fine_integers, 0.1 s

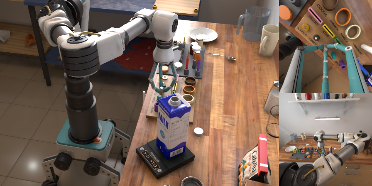R 455 -203 948, -1 0 -100, 29 -96 0, 13, tips 0 -12 199, 11 6 199, -11 7 199. Base. Camera 582 -1231 1770, -16 76 -63, 98 21 0
45539,-20336,94831,-31062,-4527,77,1289,0,-1227,19872,1141,630,19887,-1131,685,19901,0,0,0

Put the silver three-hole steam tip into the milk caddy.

45534,-20384,94813,-31442,-315,73,17,0,-271,19596,-312,-201,19361,247,-194,19335,3,1,0
